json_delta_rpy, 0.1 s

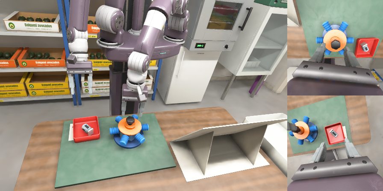R 253 -369 206, 40 -8 -91, -22 -98 -1, 60. L 397 -197 162, 5 -5 -100, -35 -94 3, 60. Base. Camera 876 -432 656, -69 40 -60, 42 90 12

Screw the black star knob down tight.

{"right": {"position": {"x": -0.4, "y": 0.2, "z": 0.2}}, "left": {"position": {"x": -4.0, "y": 16.3, "z": 9.2}, "rotation": {"roll": -1.9, "pitch": -1.8, "yaw": 0.1}}}
